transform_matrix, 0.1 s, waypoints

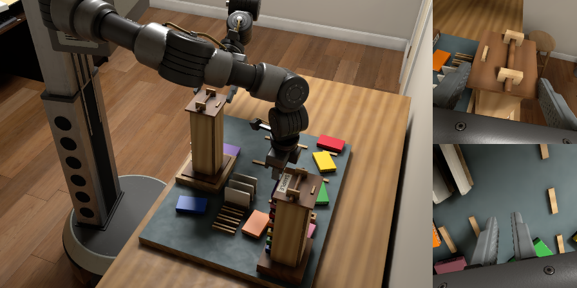R 628 -323 913, -5 18 -98, 25 95 16, 17. L 439 -250 1089, -17 -87 -47, -98 19 0, 81. Base. Camera 653 -1228 1756, -16 75 -64, 98 21 0
right matrix: -0.967 0.250 -0.053 0.628 0.238 0.955 0.178 -0.323 0.095 0.159 -0.983 0.913; gripper: 0.017
left matrix: -0.087 -0.982 -0.170 0.439 -0.463 0.191 -0.865 -0.250 0.882 0.004 -0.471 1.089; gripper: 0.081
base: 0.000 0.000 0.000

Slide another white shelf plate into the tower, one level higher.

right matrix: -0.951 0.189 -0.245 0.592 0.182 0.982 0.050 -0.347 0.250 0.003 -0.968 0.921
left matrix: -0.091 -0.982 -0.168 0.439 -0.470 0.191 -0.862 -0.251 0.878 0.001 -0.478 1.090; gripper: 0.071
